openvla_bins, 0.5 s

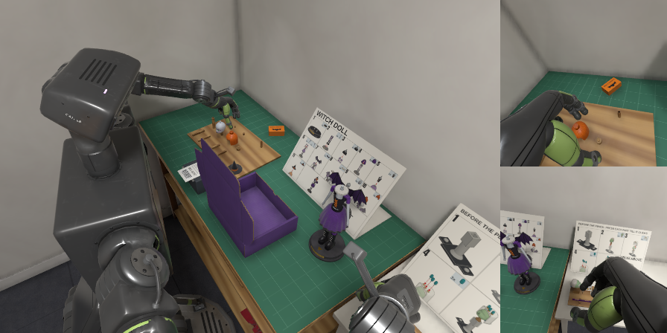R 238 242 636, -14 34 93, 94 -24 23, 17, tips 15 24 124, 16 69 126, 6 43 75, -10 40 66, -21 39 60. L -69 -190 1336, 32 75 58, -26 66 -71, 61, tips 15 -9 125, 24 -84 126, 6 -84 126, -10 -40 66, -22 -39 60. Base. Camera 954, -1 -74 -68

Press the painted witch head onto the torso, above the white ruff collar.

128 128 128 128 128 128 44 128 128 128 128 128 128 128 128 128 128 128 128 128 128 128 77 94 200 127 119 115 161 128 128 128 128 128 128 128 128 128 128 128 128 128 128 128 128 128 128
